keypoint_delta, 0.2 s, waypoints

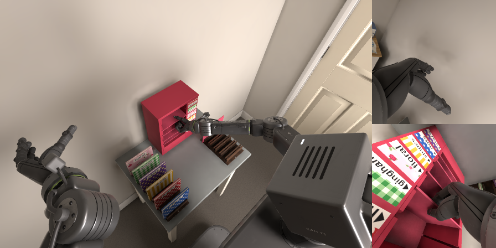R -25 840 671, -81 -13 58, -16 99 -1, 1, tips 12 32 104, 20 46 106, 4 47 106, -8 33 49, -18 32 46. L -260 345 222, -19 12 97, 95 -21 22, 81, tips 13 10 103, 18 -89 104, 3 -89 105, -11 -90 102, -24 -88 86. Base. Camera 1076, 3 80 60, 100 -4 0

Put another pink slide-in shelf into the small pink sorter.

R499500501502495500500504500t500498500i500501499m500500500r500500500l501500500 L500500500500500500500500500 B500500500
